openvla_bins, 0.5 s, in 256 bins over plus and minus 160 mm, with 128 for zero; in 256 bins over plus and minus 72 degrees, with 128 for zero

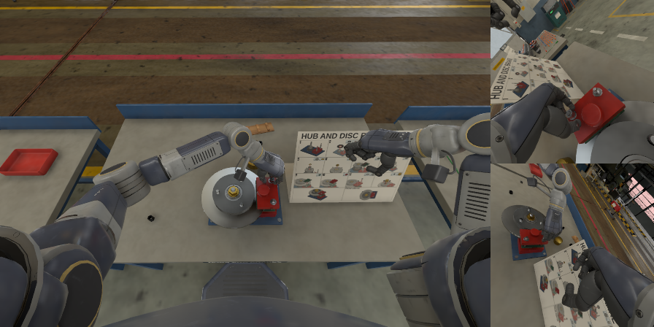R 309 5 523, 0 54 84, -71 -59 38, 16, tips 17 25 107, 17 69 108, 6 43 74, -10 40 66, -21 39 60. L 87 63 689, 1 54 84, -99 -14 9, 11, tips 15 -29 124, 15 -68 126, 7 -43 74, -10 -40 66, -21 -39 60. Base. Head 0 57. Camera 756, 0 -54 -84

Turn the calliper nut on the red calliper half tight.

128 128 128 128 128 128 44 128 128 128 128 128 128 128 128 128 128 128 128 128 128 128 137 109 140 128 128 128 24 128 128 128 128 128 128 128 128 128 128 128 128 128 128 128 128 128 128 128 128
